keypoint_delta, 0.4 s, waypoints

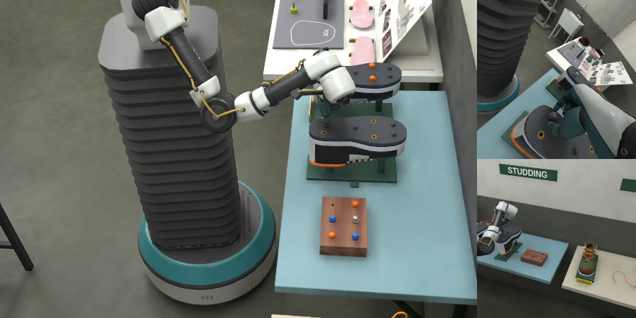R 144 1157 1312, 0 100 0, -5 0 100, 14, tips 15 26 125, 15 67 126, 6 43 74, -10 40 66, -21 39 60. Base. Camera 1338, -6 70 71, 100 8 0

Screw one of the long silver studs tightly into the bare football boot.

R499500499500501506501501494t500506500i500495500m500500500l500500500 B500500500
